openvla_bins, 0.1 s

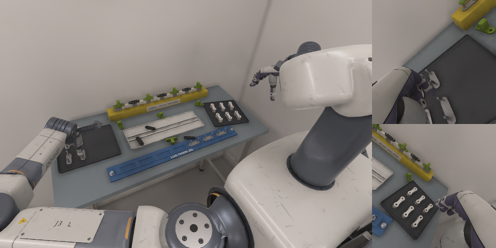R 323 -141 879, -8 74 67, -49 -61 62, 96, tips 15 -12 123, 21 106 124, 4 106 125, -13 107 122, -28 104 102. L -421 95 824, -8 74 67, 44 63 -64, 34, tips 15 -13 125, 15 -81 126, 6 -43 74, -10 -40 66, -21 -39 59. Base. Camera 712, 8 -74 -67

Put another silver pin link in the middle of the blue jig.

128 128 128 128 128 128 255 128 128 128 128 128 128 128 128 128 128 128 128 128 128 128 127 129 133 128 128 128 91 128 128 128 128 128 128 128 128 128 128 128 128 128 128 128 128 128 128
